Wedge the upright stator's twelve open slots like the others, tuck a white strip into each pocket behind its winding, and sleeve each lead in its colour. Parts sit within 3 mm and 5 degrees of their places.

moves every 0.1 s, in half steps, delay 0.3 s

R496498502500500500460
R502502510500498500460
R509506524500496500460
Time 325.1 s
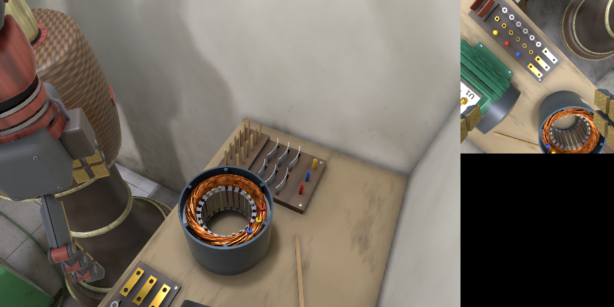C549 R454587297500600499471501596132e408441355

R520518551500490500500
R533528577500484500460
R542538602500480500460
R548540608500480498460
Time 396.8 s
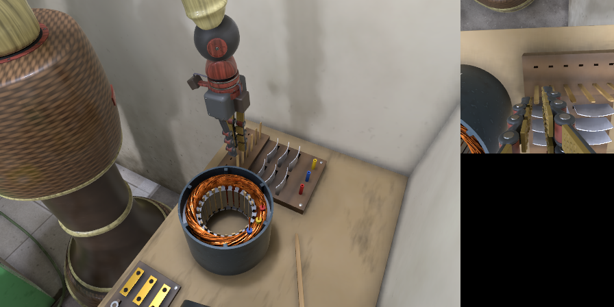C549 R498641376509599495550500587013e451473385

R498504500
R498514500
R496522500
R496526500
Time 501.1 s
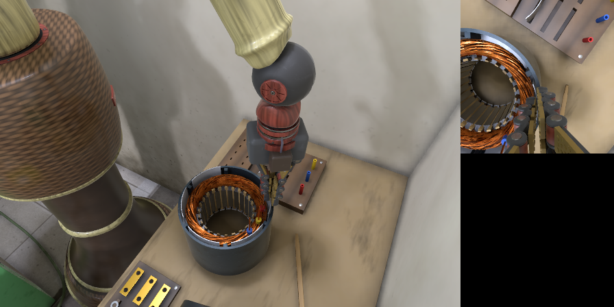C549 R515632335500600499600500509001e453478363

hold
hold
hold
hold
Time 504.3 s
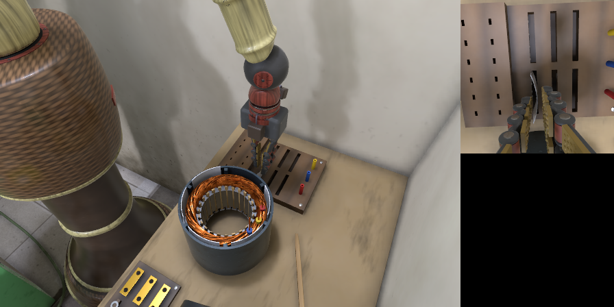C549 R514652372501600500587499450013e463489382

R498518500
R496510500
hold
R498498502
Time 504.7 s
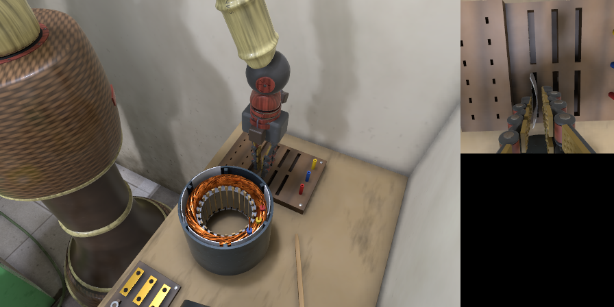C549 R514657372500600500587500450013e464493381

R498498502500500500487
hold
hold
hold
hold
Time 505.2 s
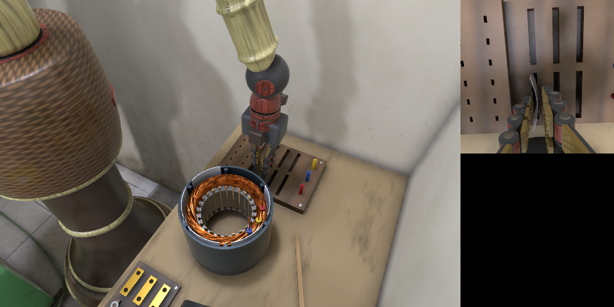C549 R514657372500600500587500450013e465493381

hold
hold
hold
hold
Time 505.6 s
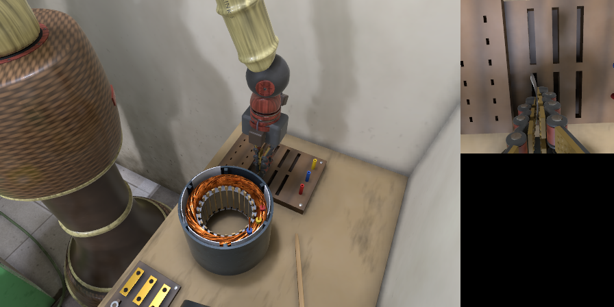C549 R514657372500600500587500450001e465493381

hold
R498486502
R496476502
R498464502
R496456500
R498436500
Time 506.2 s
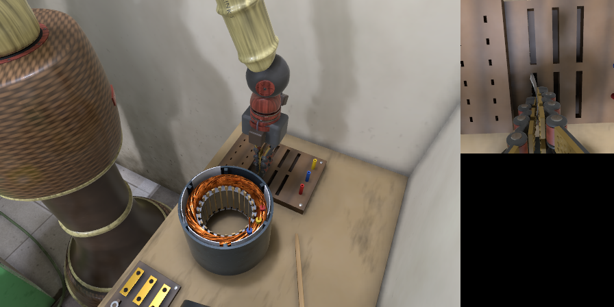C549 R514656372500600500587500450001e464492382

R496418500500496500500
R492400494500480500500e470446507
R487394483500458500500e464444501
R481408471500430502500
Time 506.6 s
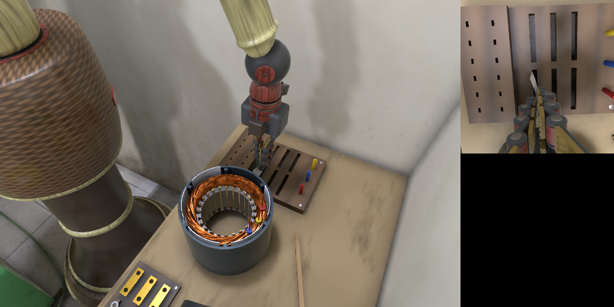C549 R514644372501600500587499451001e460482382

R475430461500410502500
R472454457500398502500
R474460453500394500500
R472462455500394502500
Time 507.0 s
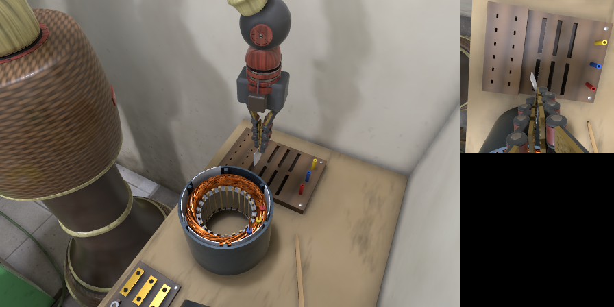C549 R512627368501600499598499483001e450469381

R472464457498396502500
R475482461498402500500
R479504467500416500500
R485524479500448500500
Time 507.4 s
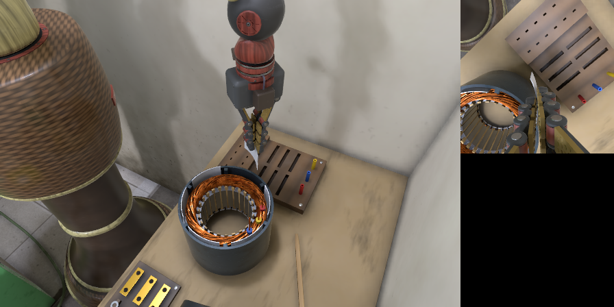C549 R506618358501600500580500559001e444463377

R492530490498476500500
R496520500498494500500
hold
R498496502
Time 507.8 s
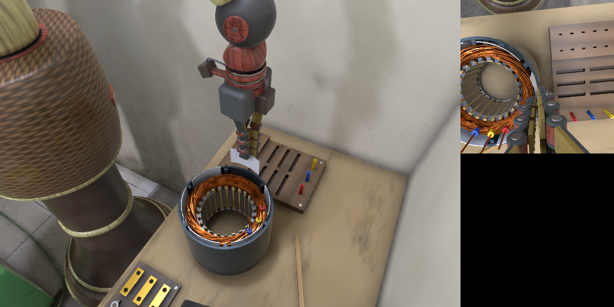C549 R504622353500600500550500586001e444465373

hold
hold
hold
R498510502
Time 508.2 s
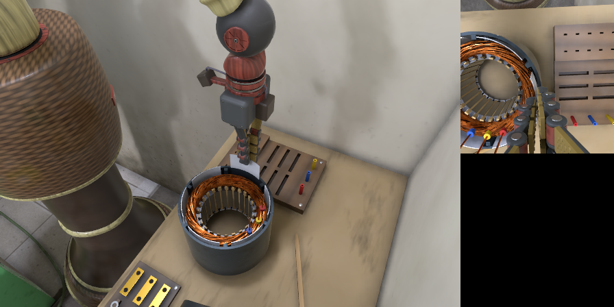C549 R503623353500600499550500587001e445466373

R498524502
R496538502
R498540500
R496530500
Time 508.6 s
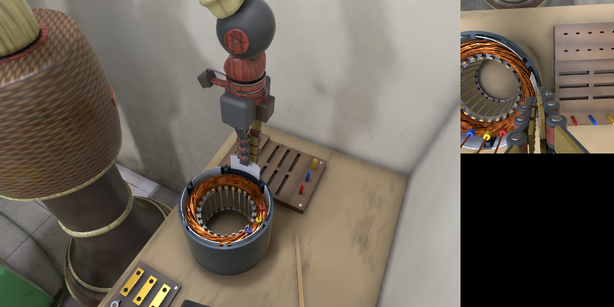C549 R504626353500600499550500587001e446468373

R498518502500500498510
R496506502500500498504
hold
hold
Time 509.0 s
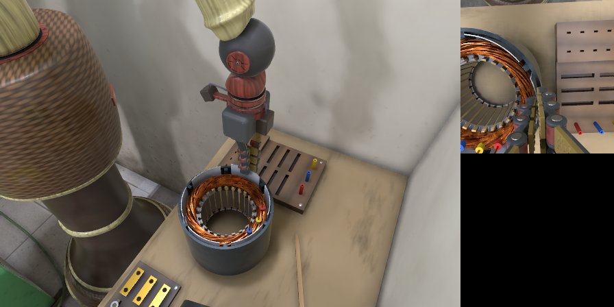C549 R504632353500600500550500586001e449472372

hold
hold
hold
hold
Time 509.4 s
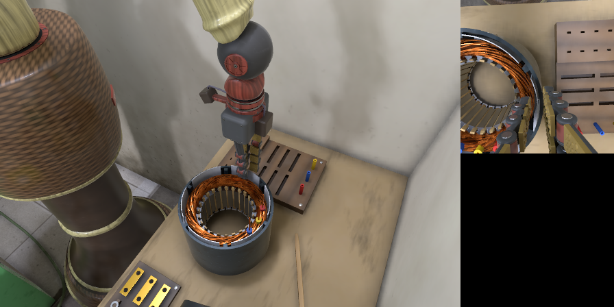C549 R504632353501600500550500587010e449472372

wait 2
R498486502
R498472502
R502448502
R508434506
R538436513
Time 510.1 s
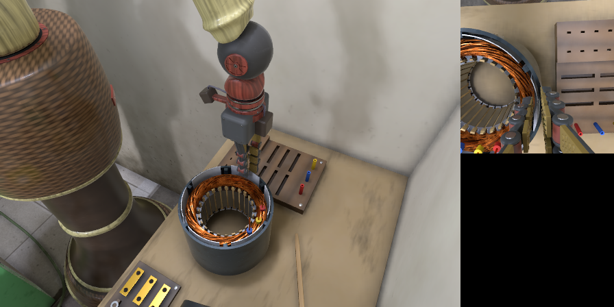C549 R504630353501600500550500587010e448471372

R563458524500498502510
R585500529
R587540531
R585564531
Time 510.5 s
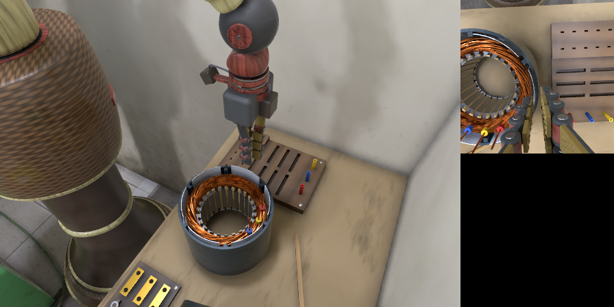C549 R508619355501600499550500587010e447466375

R585568529
R583568529
R579568529
R569572527
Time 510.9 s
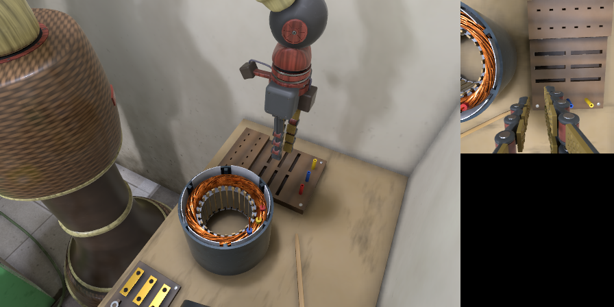C549 R529629361499600499549501587020e460479378

R553576520
R530564513
R510544504
R500520502
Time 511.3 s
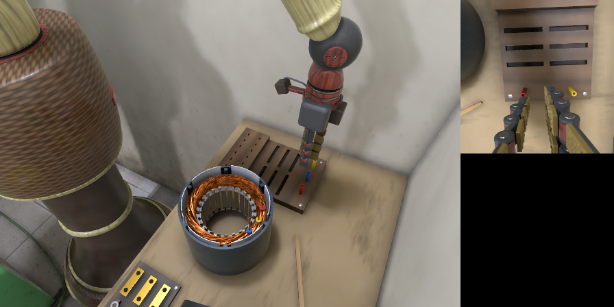C549 R543644366499600499549501587020e471497380

hold
hold
hold
hold
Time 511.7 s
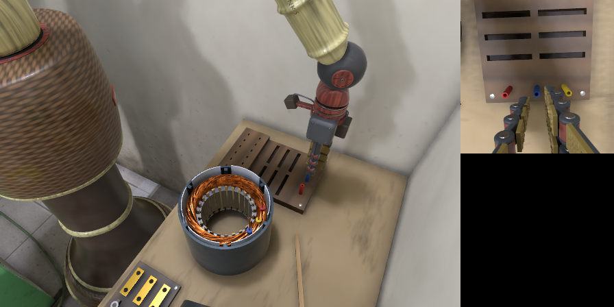C549 R545650367500600499549501587020e472502380

hold
hold
R496498500
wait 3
R496508502
R496520500
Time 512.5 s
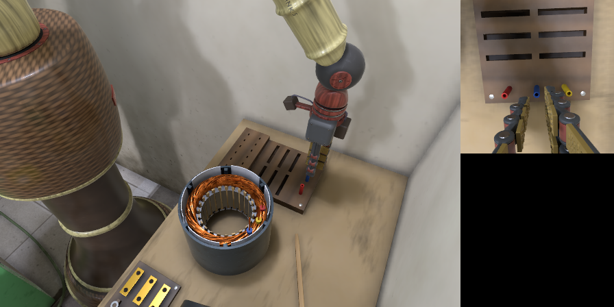C549 R545650367500600499549500587020e472502380

R496530500
R498526500500502498500
R496516502
hold
hold
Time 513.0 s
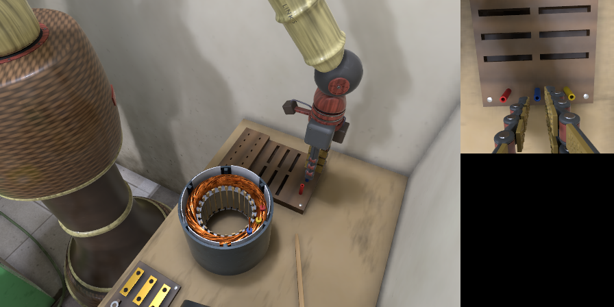C549 R545656367500600500550500587020e474506380

R498496502500500500480
hold
hold
hold
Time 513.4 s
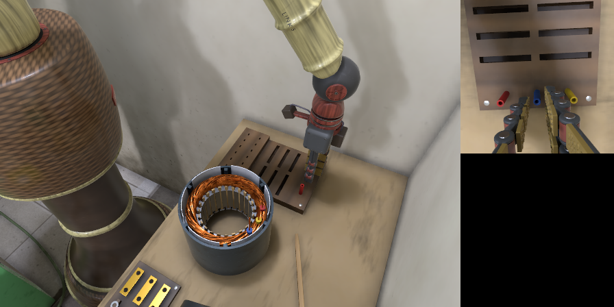C549 R545656367501600500550500586020e474507380

hold
hold
hold
hold
